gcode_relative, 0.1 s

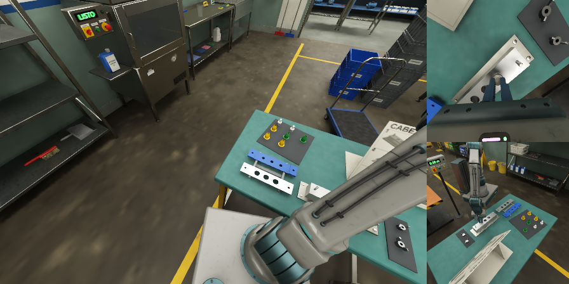R 271 -360 78, 0 0 -100, -86 -51 0, 11. Base. Camera -2 163 688, 62 11 -78, 17 -98 0

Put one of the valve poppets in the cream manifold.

G91 G1 X0.0 Y0.0 Z-2.5 A0.0 B0.0 C0.0 S6.1
